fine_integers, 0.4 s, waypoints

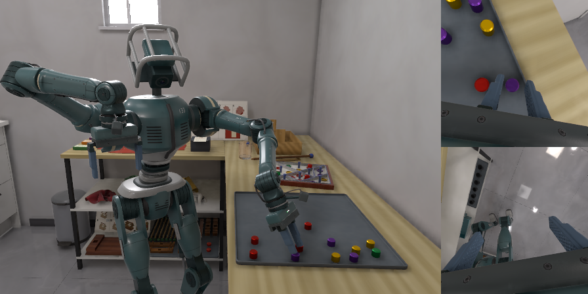R 382 -291 291, 0 0 -100, 0 -100 0, 110. L 678 126 52, 48 15 -87, 30 -95 0, 36. Base. Camera 1216 -552 583, -78 57 -26, 59 81 1
38247,-29099,29134,-31409,-1,-5,11000,67759,12594,5186,-29287,-4460,-7860,3573,0,0,0

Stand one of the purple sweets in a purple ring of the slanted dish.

38246,-29094,29136,-31411,0,-1,11000,67770,12731,4104,-29283,-4466,-7873,3208,2,-13,0
